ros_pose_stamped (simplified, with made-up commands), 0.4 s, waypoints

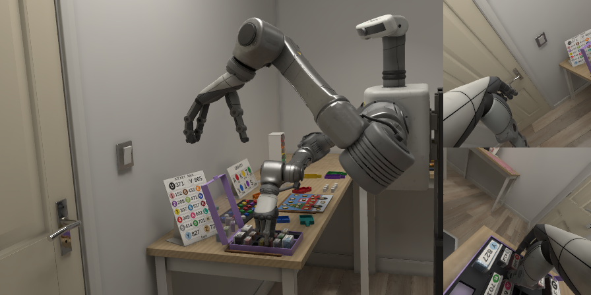R 442 26 39, 0 0 -100, 3 100 0, 20, tips 14 25 134, 16 75 135, 7 48 68, -11 47 60. L 394 515 455, 0 0 -100, -100 0 0, 104, tips 9 10 133, 25 -112 135, 7 -113 135, -11 -113 131. Base. Camera -41 1554 609, 38 -91 -16, -93 -37 -6
right_pose: {position: {x: 0.4421, y: 0.0261, z: 0.0394}, orientation: {x: 0.013, y: 1.000, z: 0.001, w: 0.002}}
right_gripper: {position: 0.0203}
right_thumb: {thumb_x: 0.0145, thumb_y: 0.0254, thumb_z: 0.1338}
right_index: {index_x: 0.0165, index_y: 0.0755, index_z: 0.1350}
right_middle: {middle_x: 0.0067, middle_y: 0.0483, middle_z: 0.0679}
right_ring: {ring_x: -0.0107, ring_y: 0.0470, ring_z: 0.0601}
left_pose: {position: {x: 0.3938, y: 0.5150, z: 0.4550}, orientation: {x: 0.707, y: -0.707, z: 0.000, w: 0.001}}
left_gripper: {position: 0.1037}
left_thumb: {thumb_x: 0.0088, thumb_y: 0.0099, thumb_z: 0.1331}
left_index: {index_x: 0.0249, index_y: -0.1124, index_z: 0.1349}
left_middle: {middle_x: 0.0065, middle_y: -0.1126, middle_z: 0.1353}
left_ring: {ring_x: -0.0114, ring_y: -0.1133, ring_z: 0.1313}
base: {forward: 0.0000, left: 0.0000, turn_left: 0.000}

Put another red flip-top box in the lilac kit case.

right_pose: {position: {x: 0.4421, y: 0.0257, z: 0.0567}, orientation: {x: 0.013, y: 1.000, z: 0.001, w: 0.002}}
right_gripper: {position: 0.0224}
right_thumb: {thumb_x: 0.0145, thumb_y: 0.0236, thumb_z: 0.1338}
right_index: {index_x: 0.0164, index_y: 0.0762, index_z: 0.1349}
right_middle: {middle_x: 0.0067, middle_y: 0.0483, middle_z: 0.0699}
right_ring: {ring_x: -0.0107, ring_y: 0.0460, ring_z: 0.0621}
left_pose: {position: {x: 0.3937, y: 0.5149, z: 0.4550}, orientation: {x: 0.707, y: -0.707, z: 0.000, w: 0.001}}
base: {forward: -0.0001, left: 0.0002, turn_left: 0.000}
